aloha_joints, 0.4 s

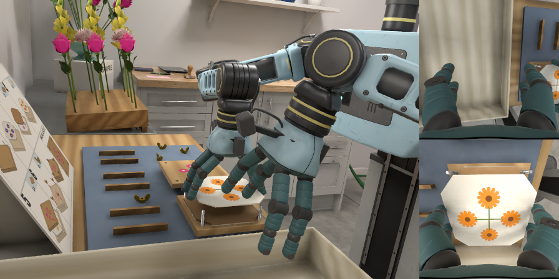R joints 69 19 -77 105 -108 100 82, 395 -7 73, 0 0 -100, -100 0 0, 112, tips 19 -76 125, 19 75 125, -19 75 125, -19 -76 125. L joints 57 67 -51 127 -105 88 -35, 447 225 147, 30 -12 -94, -1 -99 12, 112, tips 19 66 131, 19 -66 131, -19 -66 131, -19 66 131. Torso joints 648. Base. Camera 674 623 376, -34 -90 -28, -94 33 9
[1.001, 1.162, -0.883, 2.225, -1.837, 1.544, -0.611, 1.00, 0.019, 0.066, 0.131, 0.019, -0.066, 0.131, -0.019, -0.066, 0.131, -0.019, 0.066, 0.131, 1.212, 0.339, -1.345, 1.833, -1.877, 1.751, 1.426, 1.00, 0.019, -0.076, 0.125, 0.019, 0.075, 0.125, -0.019, 0.075, 0.125, -0.019, -0.076, 0.125, 0.648, 0.000, 0.000, 0.000]

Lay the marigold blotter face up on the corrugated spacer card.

[1.001, 1.163, -0.882, 2.224, -1.837, 1.544, -0.612, 1.00, 0.019, 0.066, 0.131, 0.019, -0.066, 0.131, -0.019, -0.066, 0.131, -0.019, 0.066, 0.131, 1.163, 0.384, -1.382, 1.839, -1.927, 1.689, 1.396, 1.00, 0.019, -0.074, 0.126, 0.019, 0.072, 0.128, -0.019, 0.072, 0.127, -0.019, -0.072, 0.127, 0.648, 0.000, 0.000, 0.000]
